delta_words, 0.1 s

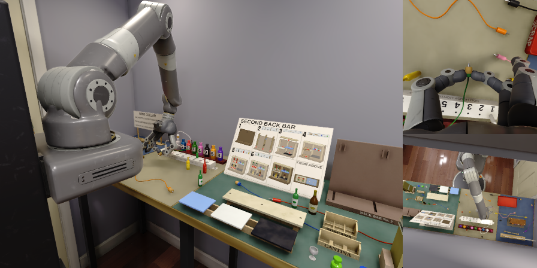R -202 347 968, -20 95 -22, -89 -9 44, 8, tips 0 -19 158, 30 98 176, 0 12 161, -30 100 175. Base. Camera 1275, 0 25 97, 100 -1 0

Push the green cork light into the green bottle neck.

R right 20 up 9 away 14 tipaway 8 ccw 2 tipright 4 close 8t500511494i500501499m500482489r500499501 B500500500
